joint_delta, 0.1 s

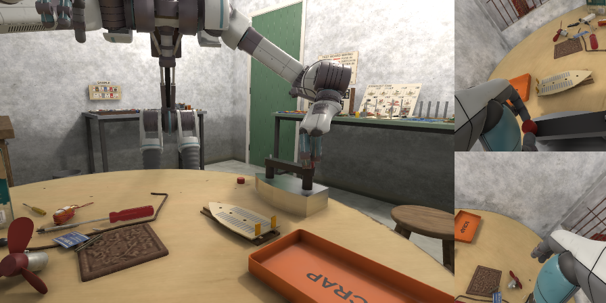R joints 81 58 -51 131 -127 93 -120, 613 -211 423, 0 0 -100, 100 0 0, 119, tips 21 -14 152, 30 130 154, 6 130 155. L joints 40 53 -31 102 66 -56 -17, 661 314 113, -1 0 -100, -75 66 1, 10, tips 23 -36 133, 26 -78 135, 9 -54 80. Torso joints 504. Base. Camera 1236 -54 291, -95 25 -21, 25 97 0

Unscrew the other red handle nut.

R500501500500500500499500 L413425614560284436728490t502495498i500505498m500499499 B500500500
